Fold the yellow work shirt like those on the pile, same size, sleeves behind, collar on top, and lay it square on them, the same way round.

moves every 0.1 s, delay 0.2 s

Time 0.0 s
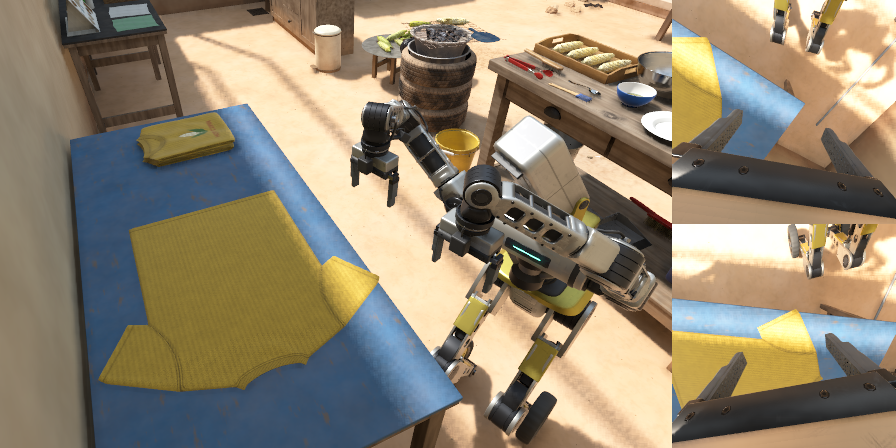C540 R522682492500600500570500429110e545660551 L562676417500600500571500429110e625655404

hold
B500500498
B500500494
B500500488
B500500482
B500500476
R500500501 B500500471
B500500465
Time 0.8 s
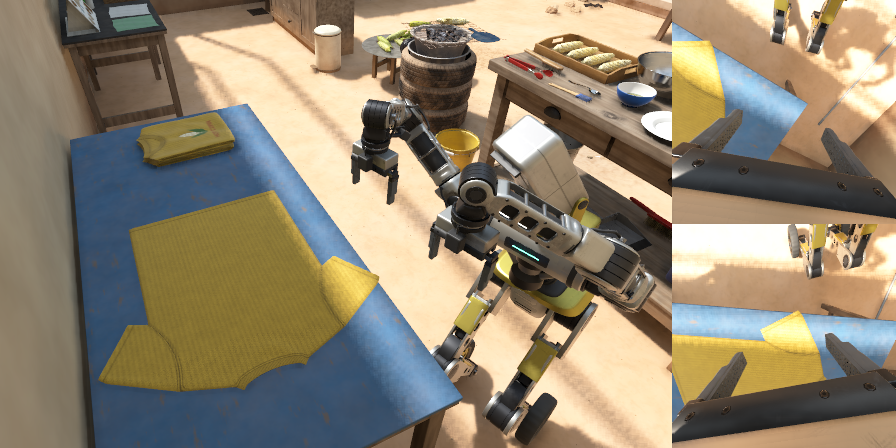C540 R522682495500600500568500427110e547660554 L560676420500600500568500427110e622655405

L500500501 B500500459
B500500454
B500500449
B500500444
B500500439
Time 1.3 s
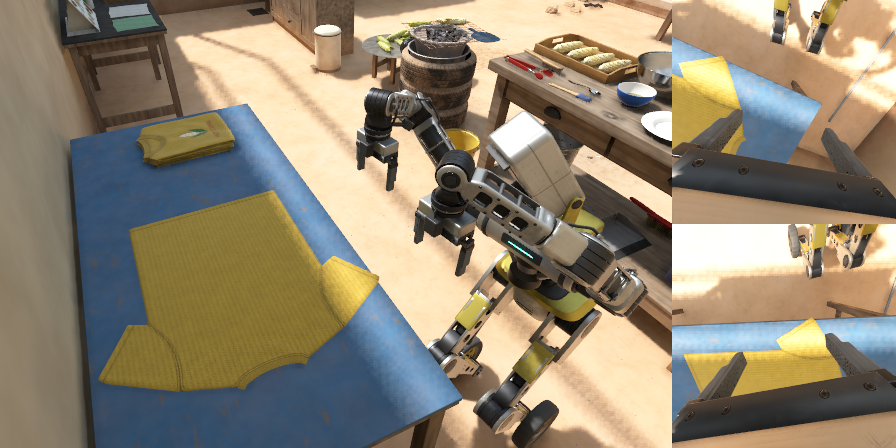C540 R525682511500600500557500418110e558660566 L552676431500600500558500418110e611655408

L499500500 B500500435
R500500501 B500500432
B500500429
B500500425
B500500422
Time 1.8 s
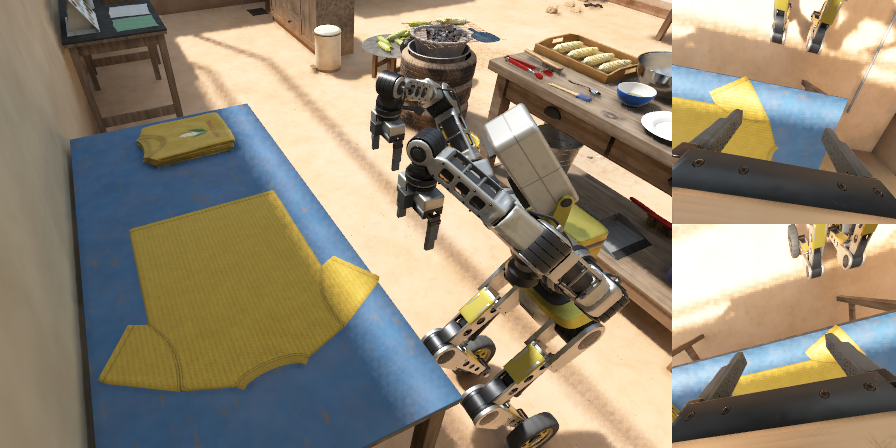C540 R534682537500600500537500407110e579660583 L542676453500600500537500407110e594655416

L500500501 B500500419
B500500418
R501500500 B500500416
B500500415
B500500414
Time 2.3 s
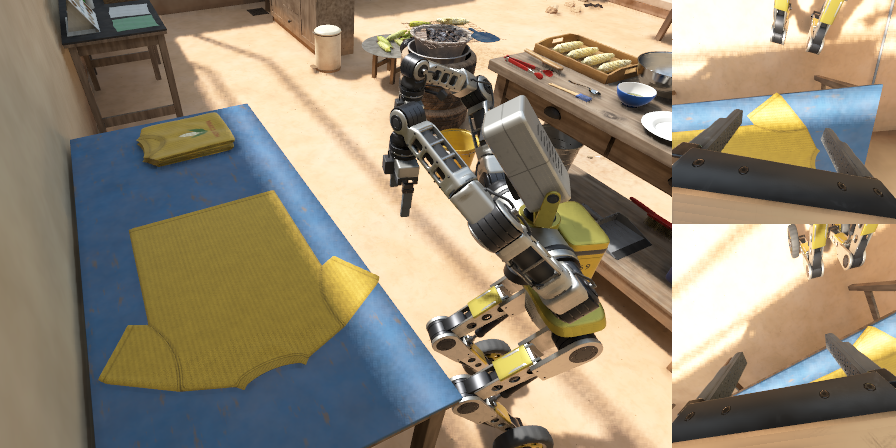C540 R554682565500600500508500400110e610660596 L537676482500600500509500400110e576655432

B500500413
B500500413
B500500414
B500500415
B500500417
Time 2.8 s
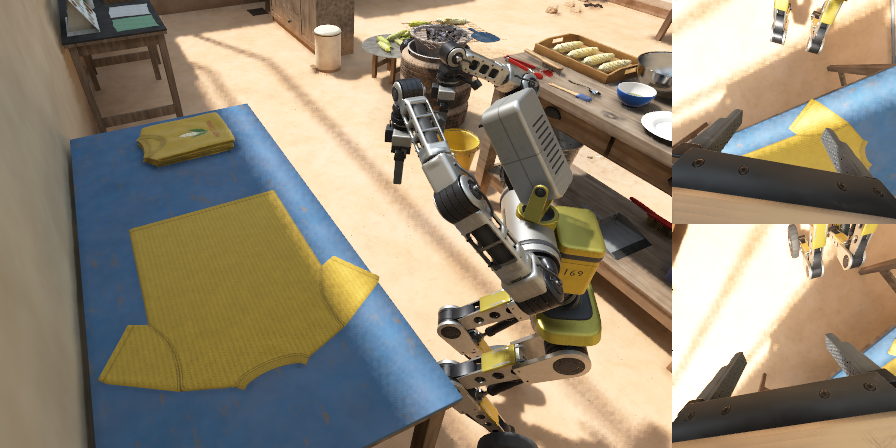C540 R585682587500600500476500403110e648660599 L542676515500600500476500403110e563655454

B500500418
B500500420
B500500423
B500500426
L500500499 B500500429
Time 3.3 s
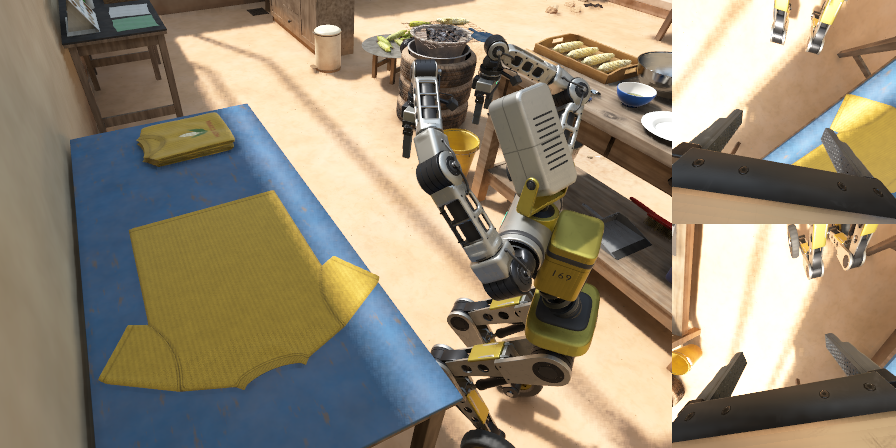C540 R619682599500600500447500415110e683660590 L556676543500600500448500415110e558655479

B500500433
R499500500 B500500437
B500500441
B500500445
B500500450
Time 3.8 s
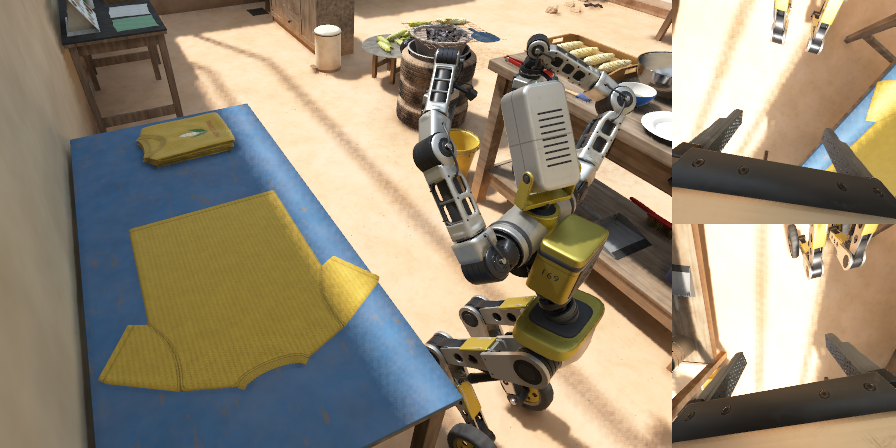C540 R650682600500600500427500432110e709660575 L574676562500600500427500431110e559655500

B500500455
B500500461
L499500500 B500500466
B500500472
R499500500 B500500478
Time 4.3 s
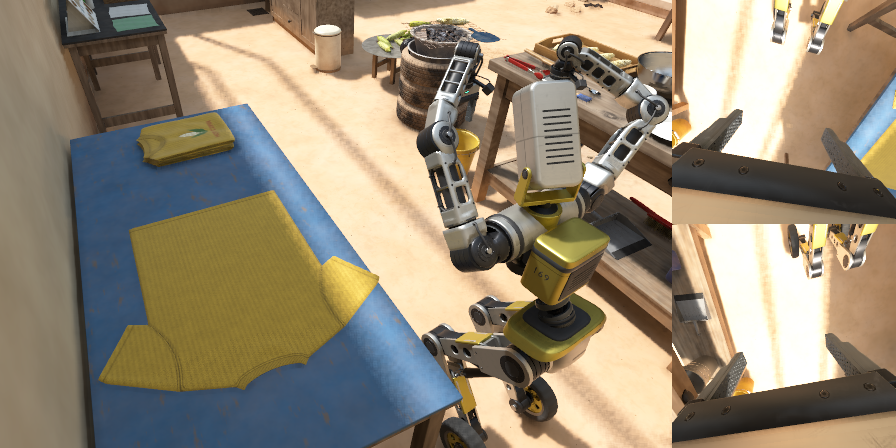C540 R670682596500600500416500446110e724660561 L589676572500600500416500446110e563655514

B500500484
B500500489
hold
B504500499
B512500501
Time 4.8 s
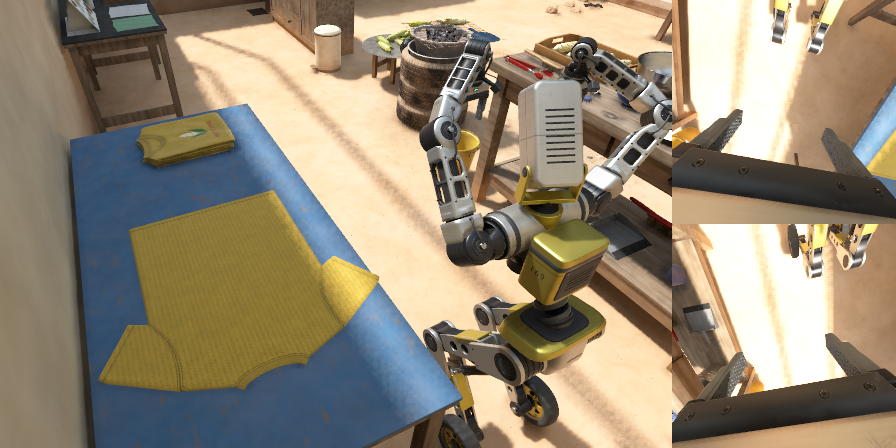C540 R679682593500600500412500453110e730660554 L596676576500600500412500452110e566655519

R499500501 B522500500
L499501501 B531500500
B539500500
B547500500
B554500500
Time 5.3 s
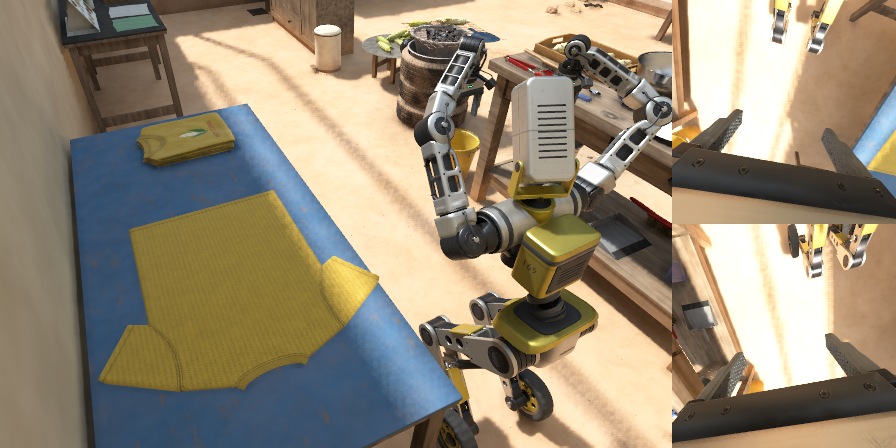C540 R675682600500600500412500453110e726660561 L592676583500600500412500452110e562655527

B560500500
B564500500
B567500500
B569500500
B570500500
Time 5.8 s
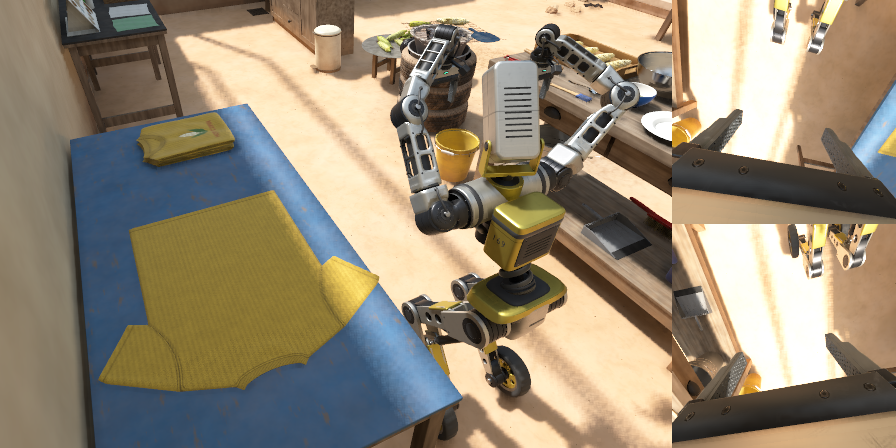C540 R661682626500600500412500453110e711660587 L578676609500600500412500452110e547655553

B569500500
B567500500
B565500500
B561500500
B555500500
